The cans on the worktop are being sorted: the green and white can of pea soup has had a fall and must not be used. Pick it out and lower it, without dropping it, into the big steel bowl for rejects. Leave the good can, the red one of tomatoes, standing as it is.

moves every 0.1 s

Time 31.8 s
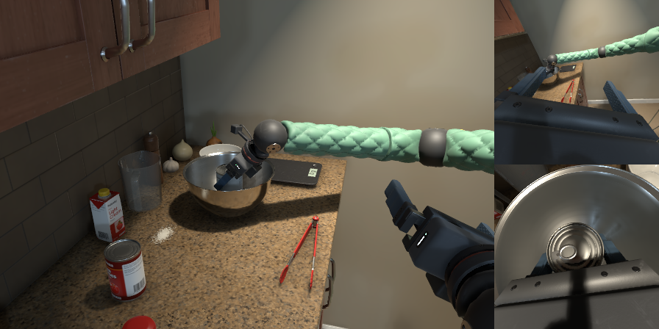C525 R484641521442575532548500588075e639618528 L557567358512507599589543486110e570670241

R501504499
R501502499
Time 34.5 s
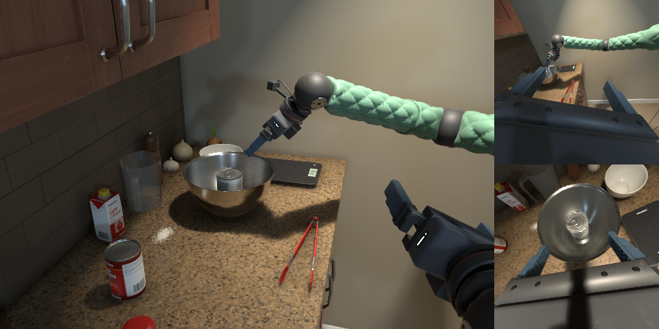C525 R508607508442575531548500588110e651605536 L557566358512507599589543486110e570670241

hold
hold
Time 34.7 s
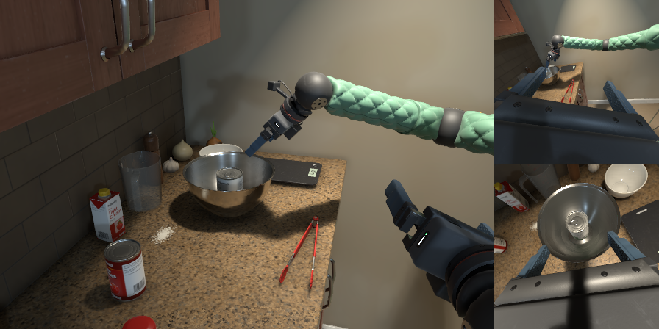C525 R509607508442575531548500588110e651606536 L557566358512507599589543486110e570670241

hold
hold
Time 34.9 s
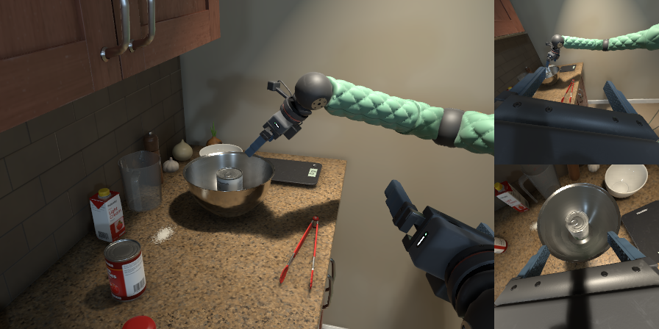C525 R508607508442575531548500588110e651606536 L557567358512507599589543486110e570670241

hold
hold
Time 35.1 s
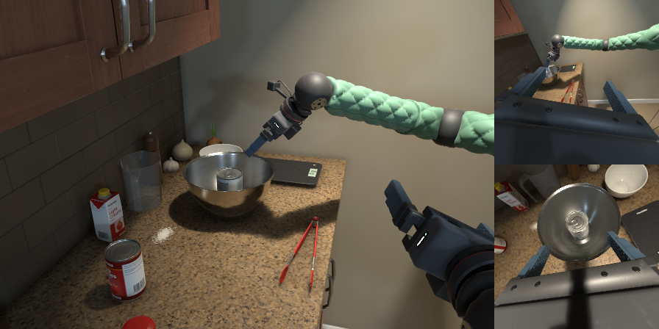C525 R508607508442575531548500588110e651606536 L557567358512507599589543486110e570670241

hold
hold
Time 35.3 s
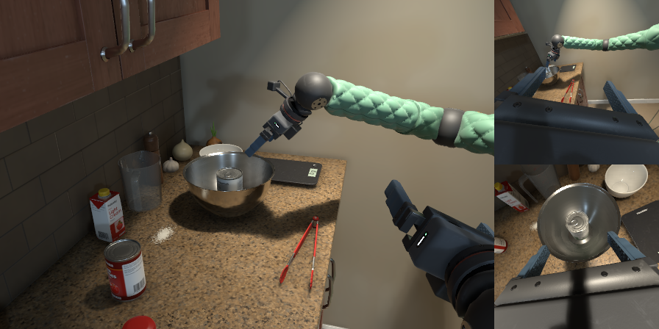C525 R508607508442575531548500588110e651606536 L557566358512507599589543486110e570670241

done
